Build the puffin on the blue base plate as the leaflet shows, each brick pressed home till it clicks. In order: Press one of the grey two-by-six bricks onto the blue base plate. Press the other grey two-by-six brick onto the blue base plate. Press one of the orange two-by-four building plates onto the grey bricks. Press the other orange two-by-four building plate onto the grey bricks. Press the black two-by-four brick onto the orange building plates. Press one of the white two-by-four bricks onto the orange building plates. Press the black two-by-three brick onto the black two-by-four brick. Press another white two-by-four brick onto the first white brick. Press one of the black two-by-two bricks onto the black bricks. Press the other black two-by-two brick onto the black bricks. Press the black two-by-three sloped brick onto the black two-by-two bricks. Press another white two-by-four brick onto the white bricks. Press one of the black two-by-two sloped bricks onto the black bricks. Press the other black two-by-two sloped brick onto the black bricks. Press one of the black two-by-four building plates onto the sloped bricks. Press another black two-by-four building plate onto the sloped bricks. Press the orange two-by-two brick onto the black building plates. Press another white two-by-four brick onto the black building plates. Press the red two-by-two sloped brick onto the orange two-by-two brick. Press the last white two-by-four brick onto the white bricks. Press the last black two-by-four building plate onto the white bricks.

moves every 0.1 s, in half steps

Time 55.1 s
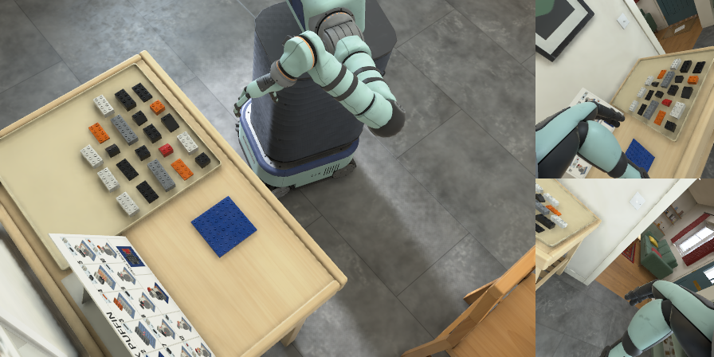C563 R438806609500600500407500463081t513490603i518589604m503590605e492780683 L513792445500600500593500537081t513510603i518411604m503410605e593792440

R501498502 L503498501
B502503502
B506509508
R502496496 L501498497 B512518515
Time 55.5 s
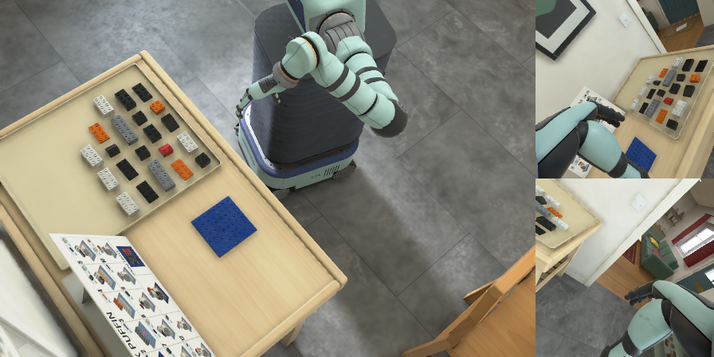C563 R437806605500600499408500461081t513490603i518589604m503590605e491780680 L515791443500600499592500539081t513510603i518411604m503410605e594792438

B518528523
B523536529
B527542534
B531548539
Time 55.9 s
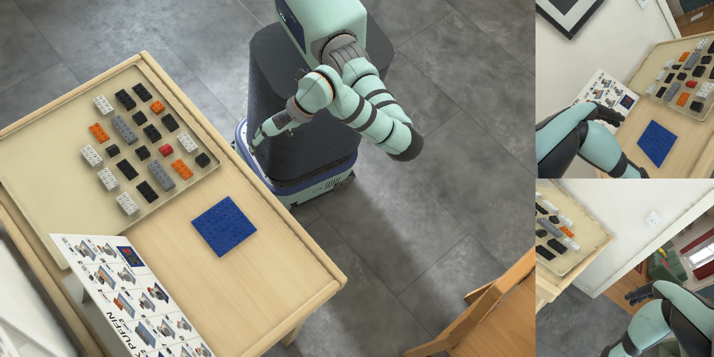C563 R431806571500600500412500452081t513490603i518589604m503590605e478781654 L524792417500600500588500547081t513510603i518411604m503410605e602792423

B533552543
B534554544
B534555545
B533554544
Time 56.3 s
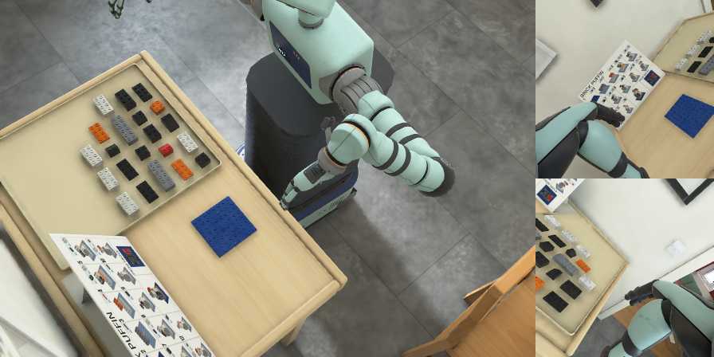C563 R429806524500600500419500441081t513490603i518589604m503590605e464780614 L542792384500600500581500559081t513510603i518411604m503410605e618792401

B531550541
B529545537
R501498509 B526540533
B521533527
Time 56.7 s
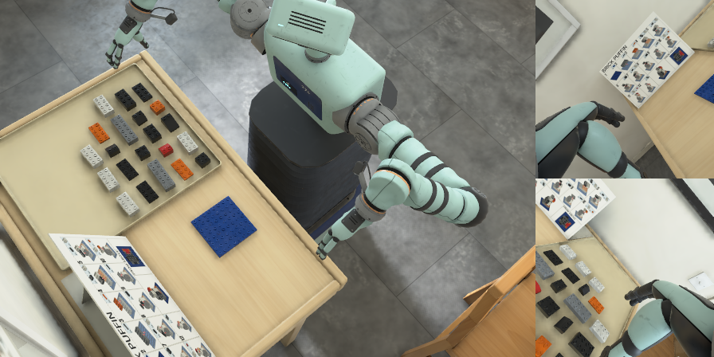C563 R432806485500600500426500432081t513490603i518589604m503590605e457780578 L560792359500600500574500568081t513510603i518411604m503410605e634792384

B516524520
B510515512
hold
hold
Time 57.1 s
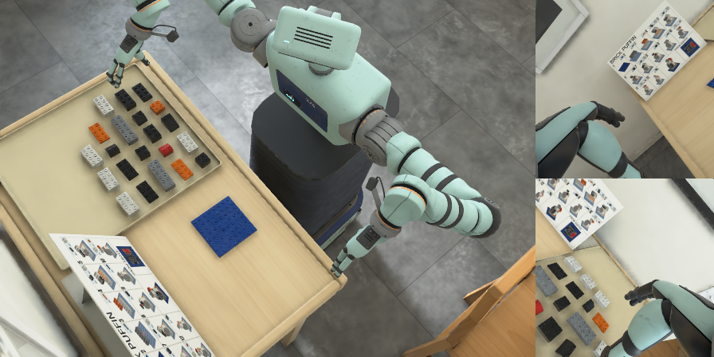C563 R434806475500600501429500430081t513490603i518589604m503590605e456780565 L565792352500600500572500570081t513510603i518411604m503410605e640792379

hold
hold
hold
hold
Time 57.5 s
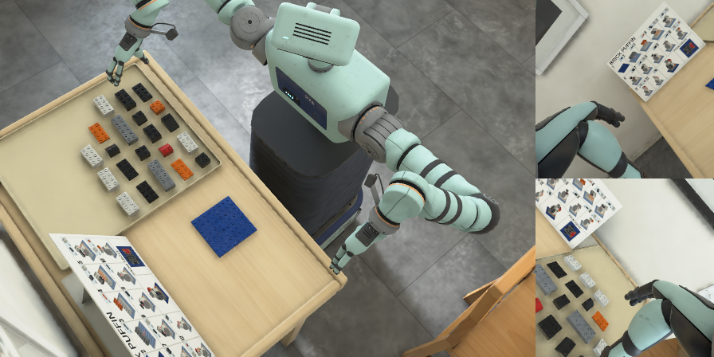C563 R433806476500600500429500430081t513490603i518589604m503590605e455780565 L565792353500600500572500570081t513510603i518411604m503410605e640792379

hold
hold
hold
hold
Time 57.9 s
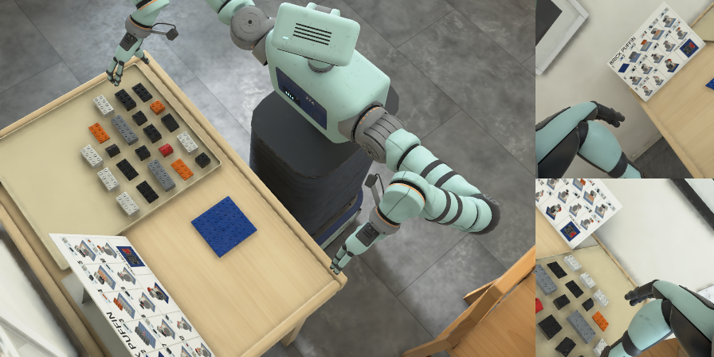C563 R433806476500600500428500430081t513490603i518589604m503590605e455780565 L565792353500600500572500570081t513510603i518411604m503410605e640792379

hold
R503498498499500498500
R510502494496498493500
R520506487491498489500
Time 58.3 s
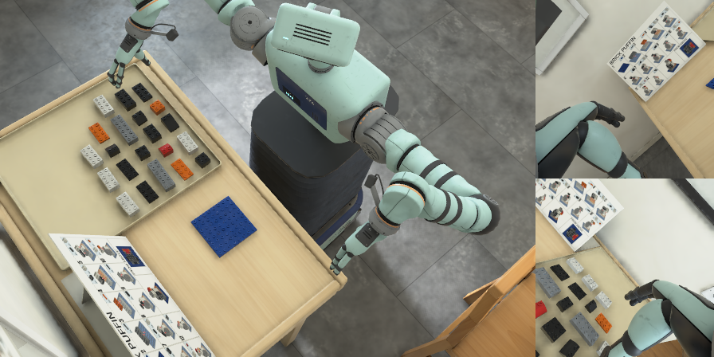C563 R435807475504600498429501430081t513490603i518589604m503590605e455780565 L565792353500600500572500570081t513510603i518411604m503410605e640792379

R530508479487498482500
R540508473483496473500
R549508465478496464500
R559504459473500456500
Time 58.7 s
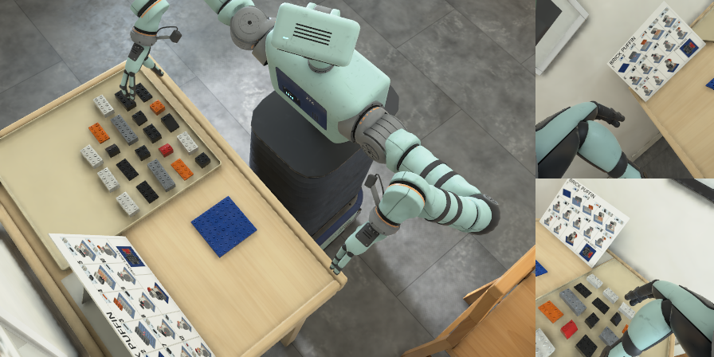C563 R445809467526595484431507428081t513490603i518589604m503590605e454781564 L565792353500600500572500570081t513510603i518411604m503410605e640792379

R567498456467504447500
R570486454466508437500
R569474452464514426500
R561462450462520415500
